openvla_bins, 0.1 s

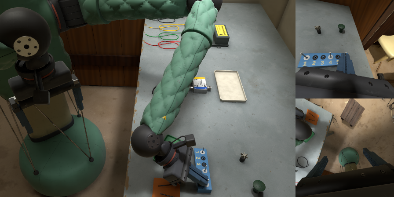R -213 38 574, 0 71 70, -81 41 -41, 110. L 158 234 718, 77 59 26, -29 67 -68, 2. Camera 713, 0 -71 -70

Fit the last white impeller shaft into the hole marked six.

128 128 128 128 128 128 255 128 128 128 128 128 128 26
